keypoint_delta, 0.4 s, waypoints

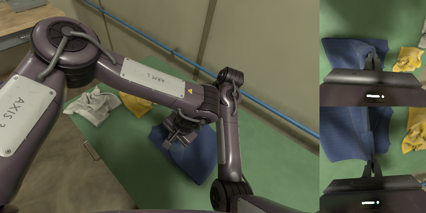R 197 559 433, -19 97 18, -69 -26 68, 7. L 48 559 282, -19 97 18, -68 -26 68, 4. Base. Head 0 52. Camera 1534, 0 79 61, 100 0 0

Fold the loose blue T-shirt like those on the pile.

R497507504496499502503502496 L497507505503501496496498502 B500500500
